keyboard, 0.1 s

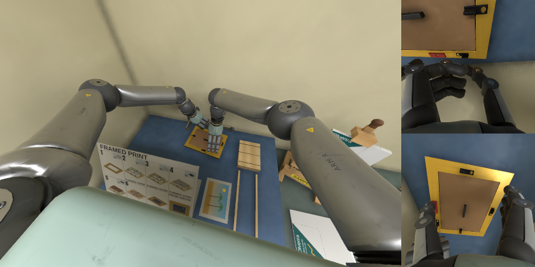R 79 650 457, -1 100 -1, -15 -1 -99, 126, tips 0 -76 145, 23 74 147, 0 74 147, -23 74 147. L -3 650 583, 30 90 30, -83 10 54, 0, tips 0 0 145, 23 -11 108, 0 -11 108, -23 -11 108. Base. Head 15 52. Camera 707, 0 79 61, 100 0 0

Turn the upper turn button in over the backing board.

-
